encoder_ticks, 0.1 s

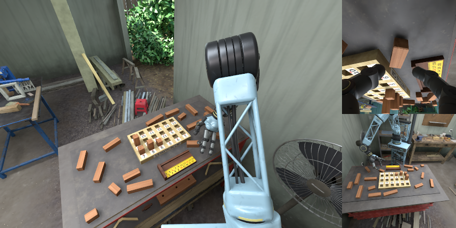R joints -12 38 -29 110 52 63 121, 648 23 96, -8 49 -87, -99 -16 0, 49, tips 0 -38 176, 30 125 157, 0 35 178, -30 124 157. Torso joints 493. Base. Camera 26 202 823, 76 -1 -65, -2 -100 0
1915,2481,1722,3303,2643,2759,3421,49,0,-38,176,30,125,157,0,35,178,-30,124,157,493,0,0,2048

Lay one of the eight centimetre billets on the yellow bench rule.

1917,2484,1725,3307,2651,2750,3414,50,0,-37,176,30,125,157,0,35,178,-30,125,157,493,0,0,2048
